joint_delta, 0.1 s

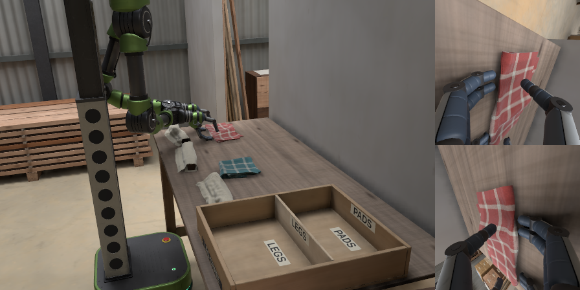R joints -62 -9 92 -86 -61 -85, 431 55 31, 68 0 -73, -73 0 -68, 36, tips 0 -27 145, 12 26 146, -12 26 146. L joints -9 -32 108 -116 -16 -61, 435 213 31, 68 6 -73, 73 6 68, 42, tips 0 31 145, 12 -28 146, -12 -28 146. Torso joints 712. Base. Camera -8 -1818 685, 22 91 -35, 97 -25 -4

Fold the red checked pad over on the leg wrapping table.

R495493532549494456505t500500500i500504501m500505501 L483489529693490314511t500500500i500489501m500489502 B500500500
